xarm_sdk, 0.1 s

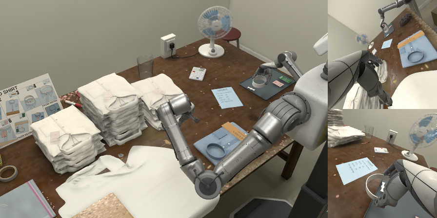R 611 -419 125, -4 32 -95, 99 11 0, 52, tips 12 8 134, 17 105 136, 7 48 72, -11 45 64. L 448 398 342, 23 7 -97, -39 92 -3, 104, tips 9 10 133, 25 -112 135, 6 -113 135, -11 -113 131. Base. Camera -369 1155 1373, 60 -47 -65, -61 -79 0
right.set_servo_cartesian([611.1, -419.2, 124.9, -179.8, -18.9, 96.0])
right.set_gripper_position(424)
right.move_thumb(11.7, 8.4, 133.6)
right.move_index(16.6, 104.9, 136.4)
right.move_middle(7.1, 47.8, 71.7)
right.move_ring(-10.6, 44.9, 64.5)
left.set_servo_cartesian([447.6, 398.5, 342.2, -178.3, 13.8, -156.3])
left.set_gripper_position(850)
left.move_thumb(8.8, 10.1, 132.7)
left.move_index(24.6, -112.0, 134.6)
left.move_middle(6.2, -112.7, 135.3)
left.move_ring(-10.9, -112.9, 131.3)
base.move(0.0, 0.0, 0.0)

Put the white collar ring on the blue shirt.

right.set_servo_cartesian([617.0, -363.5, 154.7, -179.6, -18.7, 103.0])
right.set_gripper_position(297)
right.move_thumb(11.8, 16.2, 133.6)
right.move_index(16.5, 104.6, 135.9)
right.move_middle(7.1, 47.8, 71.6)
right.move_ring(-10.5, 44.9, 64.4)
left.set_servo_cartesian([447.4, 398.5, 342.1, -178.2, 13.8, -156.3])
left.move_thumb(8.8, 10.0, 133.0)
left.move_index(25.0, -112.2, 134.6)
left.move_middle(6.1, -112.9, 135.3)
left.move_ring(-10.9, -112.5, 131.2)
